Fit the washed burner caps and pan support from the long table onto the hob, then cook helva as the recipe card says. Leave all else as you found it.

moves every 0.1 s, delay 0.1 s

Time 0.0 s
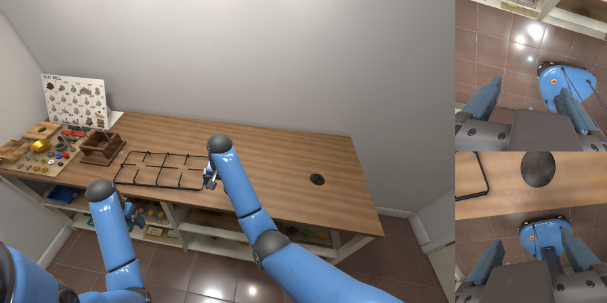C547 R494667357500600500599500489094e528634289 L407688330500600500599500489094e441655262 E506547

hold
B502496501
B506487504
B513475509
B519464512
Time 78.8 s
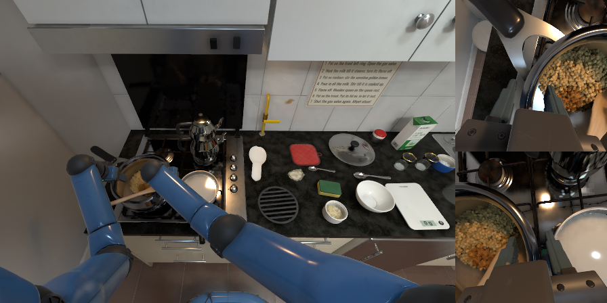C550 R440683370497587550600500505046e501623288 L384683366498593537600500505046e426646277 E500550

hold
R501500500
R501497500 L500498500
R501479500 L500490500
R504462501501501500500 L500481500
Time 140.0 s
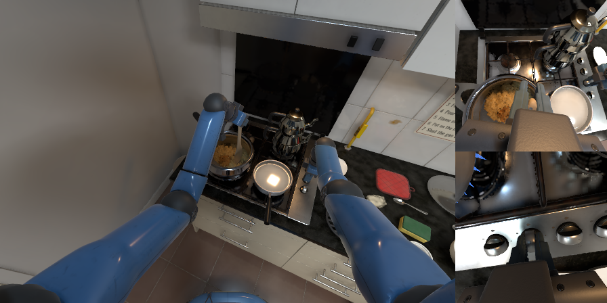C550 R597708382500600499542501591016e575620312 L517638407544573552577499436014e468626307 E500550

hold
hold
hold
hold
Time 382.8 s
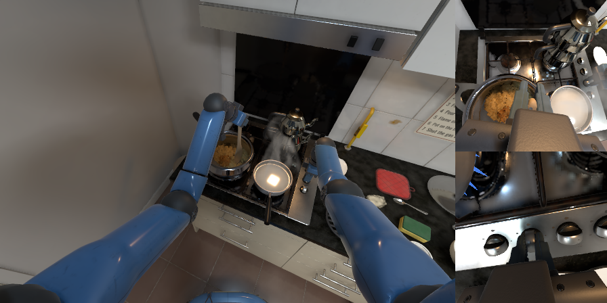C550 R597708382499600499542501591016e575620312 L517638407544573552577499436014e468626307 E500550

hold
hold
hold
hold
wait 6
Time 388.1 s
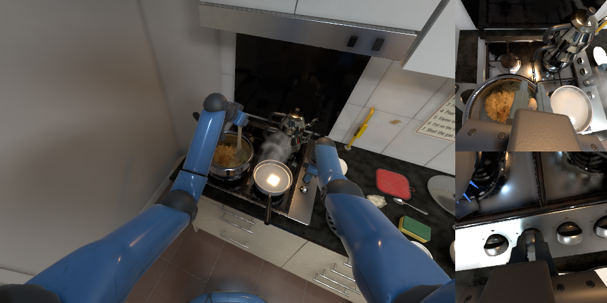C550 R597708382499600499542501591016e575620312 L517638407544573552577499436014e468626307 E500550

hold
hold
hold
hold
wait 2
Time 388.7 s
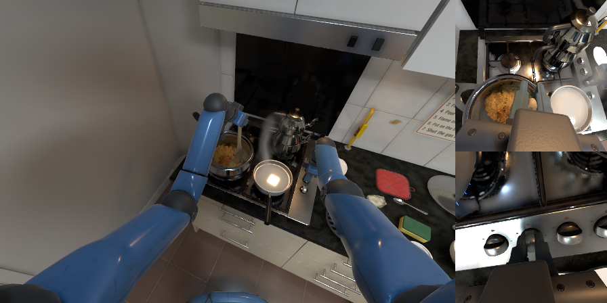C550 R597708382499600499542501591016e575620312 L517638407544573552577499436014e468626307 E500550

hold
hold
hold
hold
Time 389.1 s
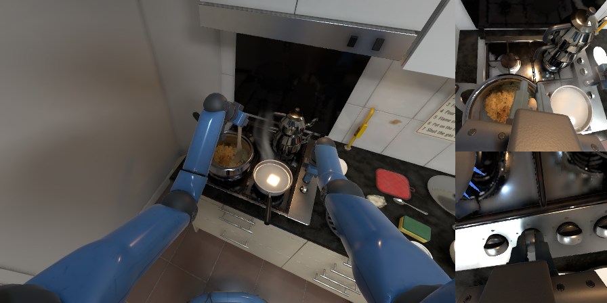C550 R597708382499600499542501591016e575620312 L517638407544573552577499436014e468626307 E500550

hold
hold
hold
hold
hold
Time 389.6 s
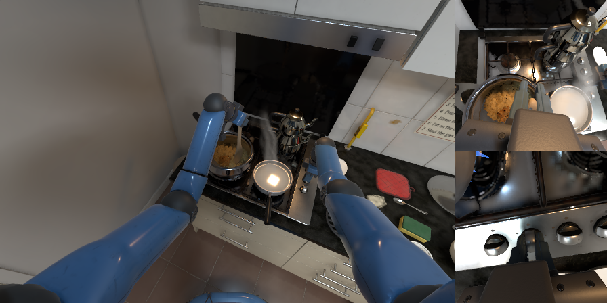C550 R597708382499600499542501591016e575620312 L517638407544573552577499436014e468626307 E500550

hold
hold
hold
hold
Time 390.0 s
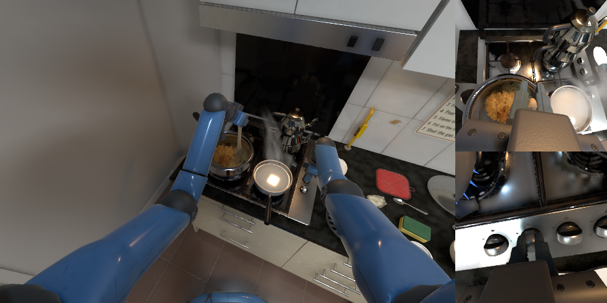C550 R597708382499600499542501591016e575620312 L517638407544573552577499436014e468626307 E500550

hold
hold
hold
hold
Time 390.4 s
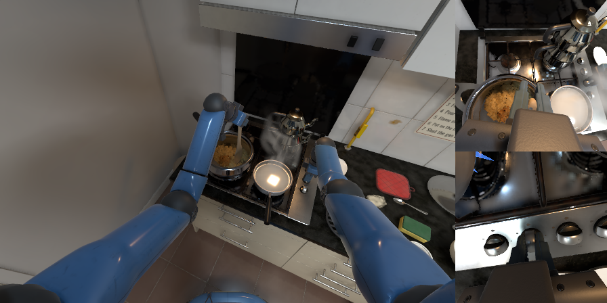C550 R597708382499600499542501591016e575620312 L517638407544573552577499436014e468626307 E500550

hold
hold
hold
hold
hold
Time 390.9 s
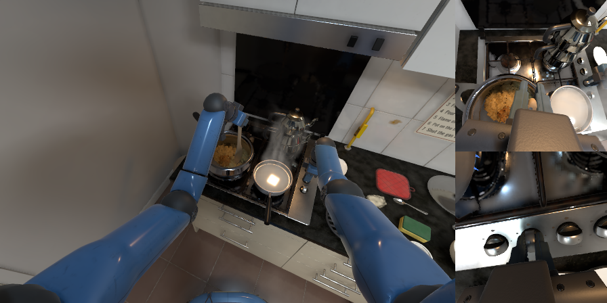C550 R597708382499600499542501591016e575620312 L517638407544573552577499436014e468626307 E500550

hold
hold
hold
hold
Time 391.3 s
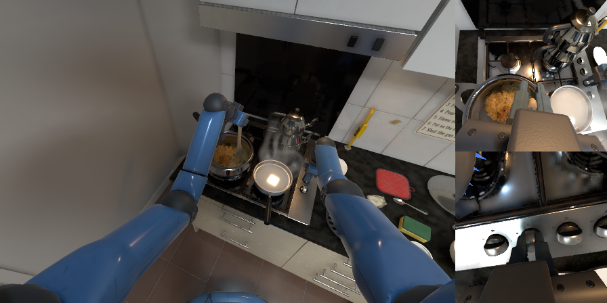C550 R597708382499600499542501591016e575620312 L517638407544573552577499436014e468626307 E500550

hold
hold
hold
hold
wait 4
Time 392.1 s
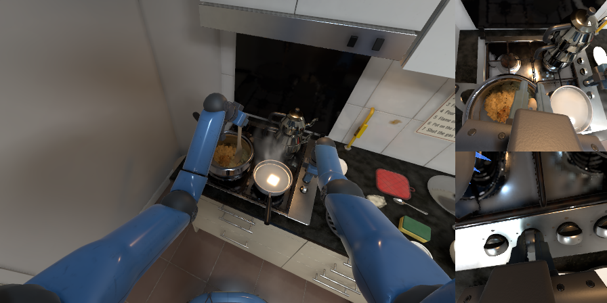C550 R597708382499600499542501591016e575620312 L517638407544573552577499436014e468626307 E500550

hold
hold
hold
hold
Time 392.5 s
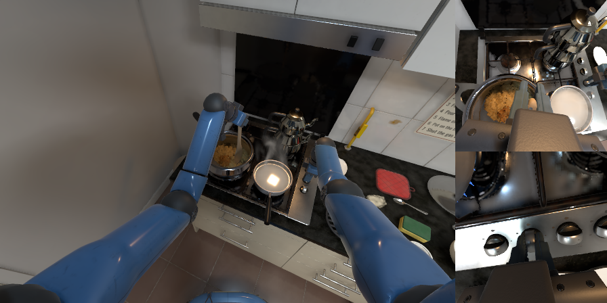C550 R597708382499600499542501591016e575620312 L517638407544573552577499436014e468626307 E500550

hold
hold
hold
hold
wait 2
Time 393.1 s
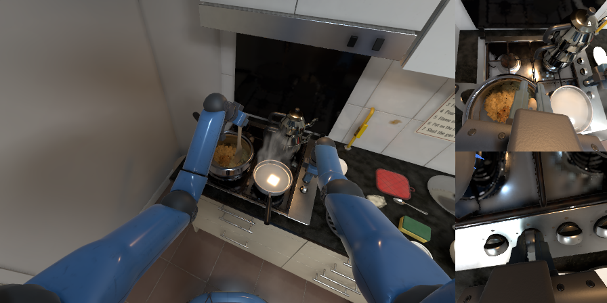C550 R597708382499600499542501591016e575620312 L517638407544573552577499436014e468626307 E500550

hold
hold
hold
hold
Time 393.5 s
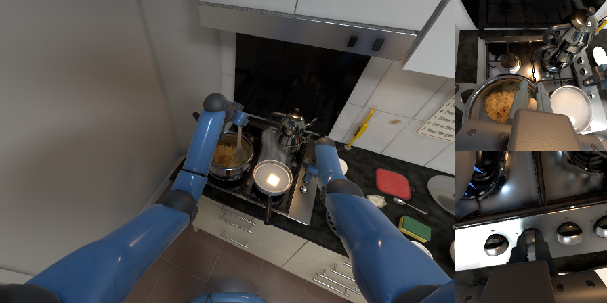C550 R597708382499600499542501591016e575620312 L517638407544573552577499436014e468626307 E500550

hold
hold
hold
hold
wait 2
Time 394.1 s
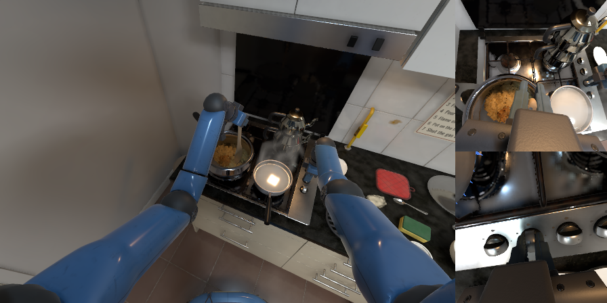C550 R597708382499600499542501591016e575620312 L517638407544573552577499436014e468626307 E500550

hold
hold
hold
hold
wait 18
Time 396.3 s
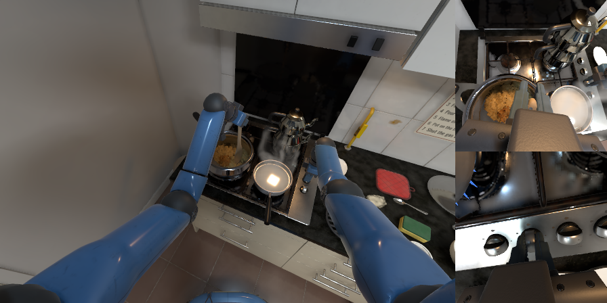C550 R597708382499600499542501591016e575620312 L517638407544573552577499436014e468626307 E500550

hold
hold
hold
hold
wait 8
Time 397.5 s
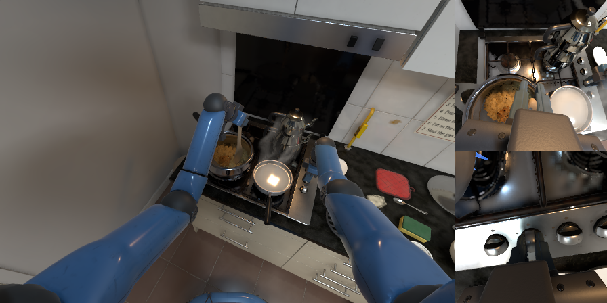C550 R597708382499600499542501591016e575620312 L517638407544573552577499436014e468626307 E500550

hold
hold
hold
hold
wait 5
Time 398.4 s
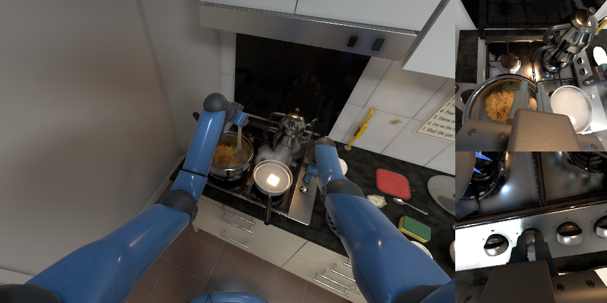C550 R597708382499600499542501591016e575620312 L517638407544573552577499436014e468626307 E500550

hold
hold
hold
hold
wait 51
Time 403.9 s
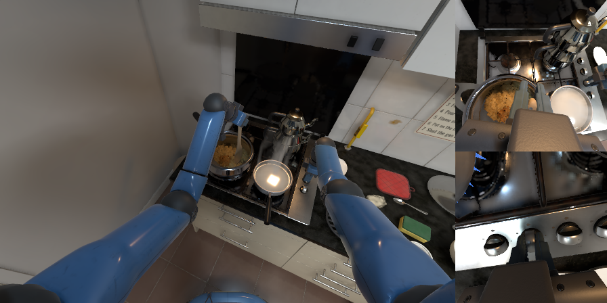C550 R597708382499600499542501591016e575620312 L517638407544573552577499436014e468626307 E500550

hold
hold
hold
hold
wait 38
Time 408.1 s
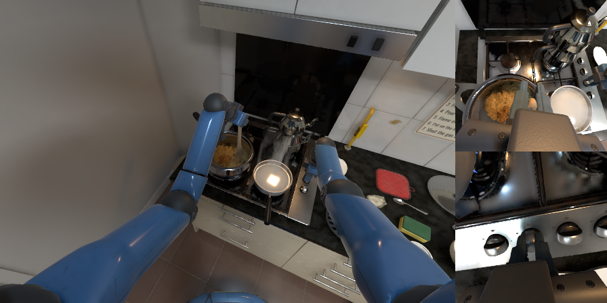C550 R597708382499600499542501591016e575620312 L517638407544573552577499436014e468626307 E500550

hold
hold
hold
hold
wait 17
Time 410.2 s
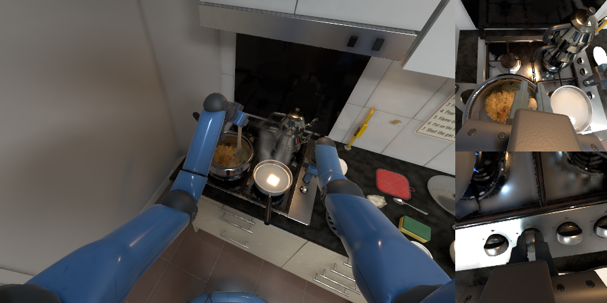C550 R597708382499600499542501591016e575620312 L517638407544573552577499436014e468626307 E500550

hold
hold
hold
hold
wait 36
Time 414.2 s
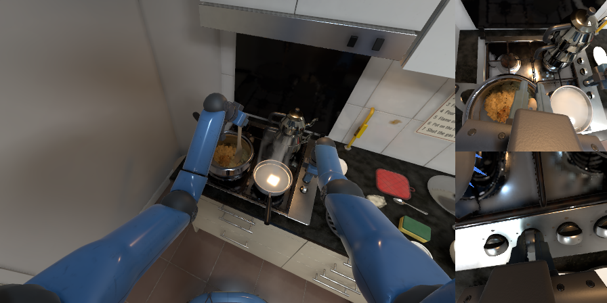C550 R597708382499600499542501591016e575620312 L517638407544573552577499436014e468626307 E500550

hold
hold
hold
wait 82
R501500501501518499500
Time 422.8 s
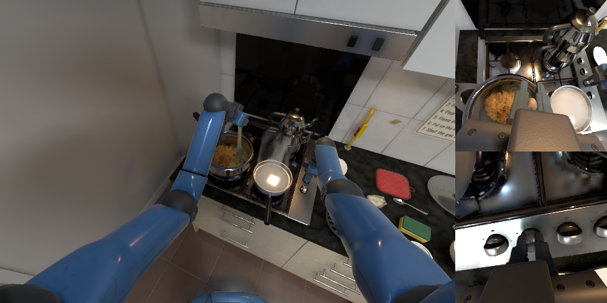C550 R597708382499600499542501591016e575620312 L517638407544573552577499436014e468626307 E500550

R501500501501536499500
R501500500500543499500
R501500500500543499500
R501500500500543499500
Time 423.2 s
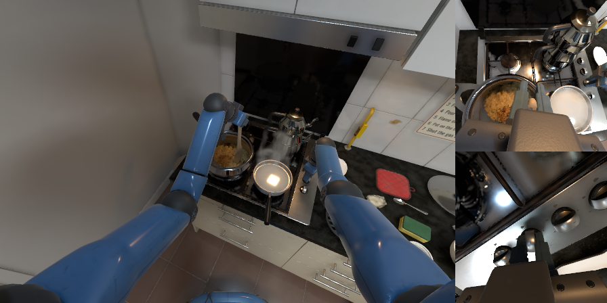C550 R597708382499600499585501552016e575620311 L517638407544574552577499436014e468626307 E500550

R501500500500543499500
R501500500500543499500
R500500500500542499500
R500500500500543499500
